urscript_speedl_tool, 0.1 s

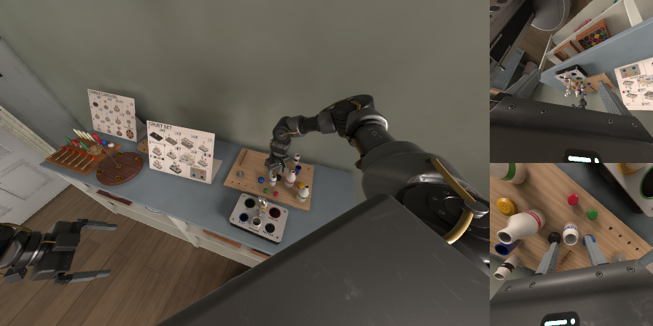R 154 697 520, 0 100 0, -89 0 -46, 50. L -375 496 114, 54 82 19, -33 0 94, 110. Base. Camera 815, 0 76 65, 100 0 0

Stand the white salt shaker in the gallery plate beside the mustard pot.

speedl(in_tool([0.004, -0.009, 0.050, 0.00, 0.00, 0.00]), a=5) # right
rq_move(140) # right
speedl(in_tool([0.000, 0.000, 0.000, 0.00, 0.00, 0.00]), a=5) # left
rq_move(0) # left
set_base([0.000, 0.000, 0.00])
